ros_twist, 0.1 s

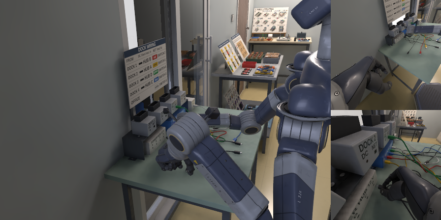R 672 -261 33, 57 -1 -82, -1 -100 0, 1, tips 17 35 125, 17 57 126, 6 45 63, -10 43 56, -22 42 51. L 364 302 273, -16 -34 -93, -91 42 0, 14, tips 15 -26 124, 16 -68 126, 6 -43 74, -10 -41 66, -21 -39 59. Base. Camera 119 891 714, 41 -83 -38, -90 -42 -6

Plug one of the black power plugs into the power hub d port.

right_twist: {linear: {x: 0.000, y: 0.000, z: 0.000}, angular: {x: 0.00, y: 0.00, z: 0.00}}
right_gripper: {position: 0.000}
right_thumb: {thumb_x: 0.000, thumb_y: 0.000, thumb_z: 0.000}
right_index: {index_x: 0.000, index_y: 0.000, index_z: 0.000}
right_middle: {middle_x: 0.000, middle_y: 0.000, middle_z: 0.000}
right_ring: {ring_x: 0.000, ring_y: 0.000, ring_z: 0.000}
right_little: {little_x: 0.000, little_y: 0.000, little_z: 0.000}
left_twist: {linear: {x: 0.000, y: 0.000, z: 0.000}, angular: {x: 0.00, y: 0.00, z: 0.00}}
left_gripper: {position: 0.014}
left_thumb: {thumb_x: 0.000, thumb_y: 0.000, thumb_z: 0.000}
left_index: {index_x: 0.000, index_y: 0.000, index_z: 0.000}
left_middle: {middle_x: 0.000, middle_y: 0.000, middle_z: 0.000}
left_ring: {ring_x: 0.000, ring_y: 0.000, ring_z: 0.000}
left_little: {little_x: 0.000, little_y: 0.000, little_z: 0.000}
cmd_vel: {linear: {x: 0.000, y: 0.000}, angular: {z: 0.00}}
